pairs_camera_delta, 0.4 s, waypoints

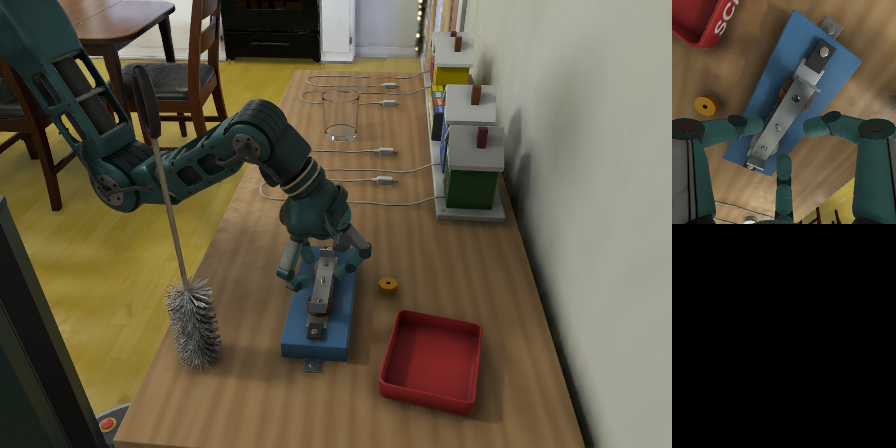R -28 77 816, 1 83 56, -99 -5 9, 49, tips 0 -34 140, 28 16 137, -28 16 137. Base. Camera 584, -1 -82 -57

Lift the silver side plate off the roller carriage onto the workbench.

position x=+0 y=+16 z=+11 grip=-1 thumb thumb_x=+0 thumb_y=+2 thumb_z=-4 index index_x=+0 index_y=+0 index_z=-1 middle middle_x=+0 middle_y=+0 middle_z=-1 | base forward=+0 left=+0 turn_left=+0.0
